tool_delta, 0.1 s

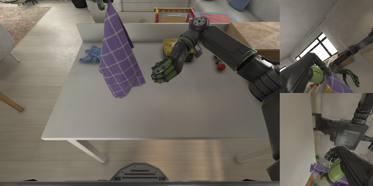R 61 365 358, -85 53 -5, 6 0 -100, 45, tips 15 17 124, 21 77 125, 4 77 125, -13 78 122, -28 79 109. L -79 117 335, 60 79 13, -77 62 -17, 0, tips 10 -53 117, 20 -36 120, 2 -59 127, -12 -47 121, -28 -49 110. Base. Head 0 54. Camera 1377, 0 81 59, 100 0 0

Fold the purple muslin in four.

R500500500500500500501t499499500i500500500m500500501r500501500l500500500 L500500500t510479487i498512492m502516492r500499500l500499500 B500500500
